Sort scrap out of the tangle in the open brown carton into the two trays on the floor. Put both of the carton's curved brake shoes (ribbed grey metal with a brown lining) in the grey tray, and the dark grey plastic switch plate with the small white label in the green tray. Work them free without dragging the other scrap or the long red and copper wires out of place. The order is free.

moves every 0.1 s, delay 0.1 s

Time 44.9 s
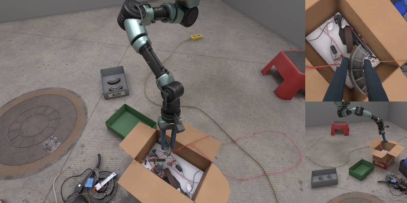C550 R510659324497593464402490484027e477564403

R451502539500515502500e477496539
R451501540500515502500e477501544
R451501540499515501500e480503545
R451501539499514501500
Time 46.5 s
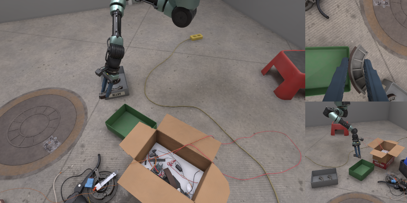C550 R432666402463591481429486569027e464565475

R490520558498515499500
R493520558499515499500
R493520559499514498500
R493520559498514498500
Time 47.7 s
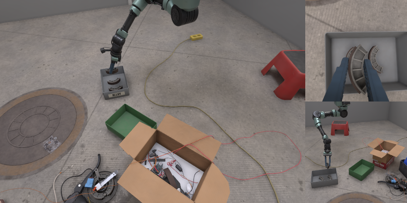C550 R422693480463593499487496599027e492585513

R494521558498514498500e507515502
R494524554499513499500e504522499
R495528547500512499500e505531496
R498528528500507500500
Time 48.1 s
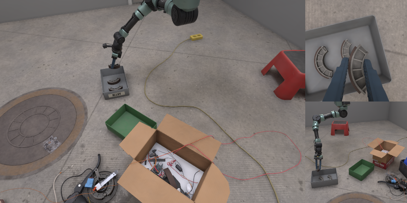C550 R420703505466594503509500600027e498595515

R499524510
R499515501
hold
hold
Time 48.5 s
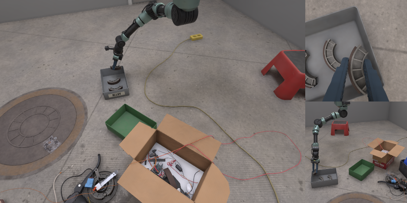C550 R419714513466594505515500599027e498605513

hold
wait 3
R499499500
hold
hold
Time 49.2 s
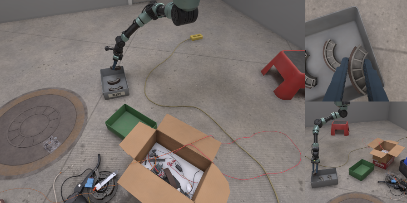C550 R419714512466594505515500599027e498605513

hold
R500513500499506500500
R500527500499511500500
R500536499500512500500
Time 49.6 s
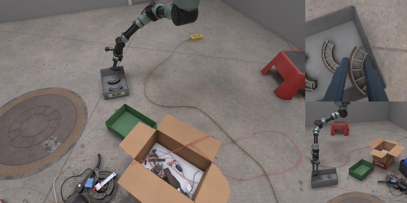C550 R419718512466594506521501598027e497606512

R500536501501510500500
R500529501501506500500e497528481
R500520500
R500515500500500500500
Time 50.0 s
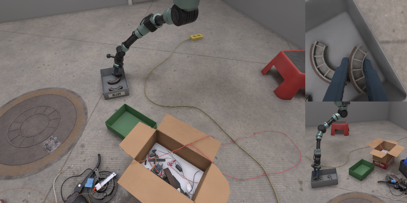C550 R419731513468594511532500595027e495619503

R500513500
R500508500
R500502500500500500510
R500500500500500500508
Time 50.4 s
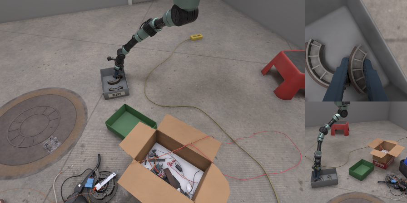C550 R419736512467594511532500595035e494624499

R500500500
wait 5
R501500500
hold
hold
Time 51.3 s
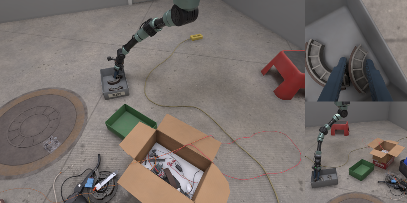C550 R419736512468594511532500595035e494624499

hold
R500485500
R500468500
R500452500
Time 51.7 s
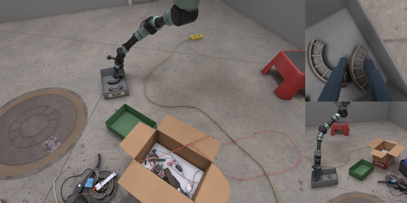C550 R419729513467594511532500595035e496619504

R501444496499501500500
R502443485497503500500e510460524
R503448470495506499500e508465517
R505459455493509499500e504479509
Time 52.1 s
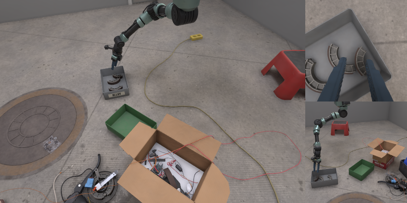C550 R420708508467594510535502594035e500606513

R506470445491512500500e501492503
R506476440490513500500e497498499
R506478439490513500500
R506479439490513500500
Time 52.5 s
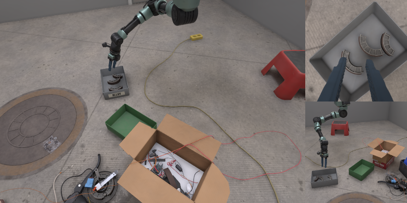C550 R422694484469595503551514585035e501600516

R506479439490513500500
R506478440491513500500
R506478439491513500500
R506479440490513500500
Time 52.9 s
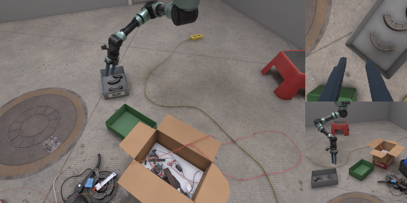C550 R425685457468595496567525570035e497603512

R506479440490513500500
R506478440490513500500
R507478440491513500500
R510480440491513499500e474510470
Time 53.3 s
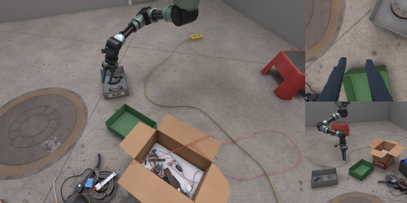C550 R428674427466593488580535549035e485611501

R513482441492513499500
R517484442493514499500
R522486443494515498500
R527489444495515497500
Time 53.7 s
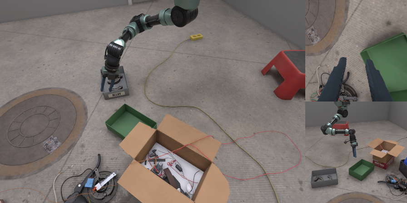C550 R435666401465593486589537527035e474615483

R531492446496515497496
R535494449498515496500e485506443
R539496451499515495500e490504440
R542499454500515494500e494501440
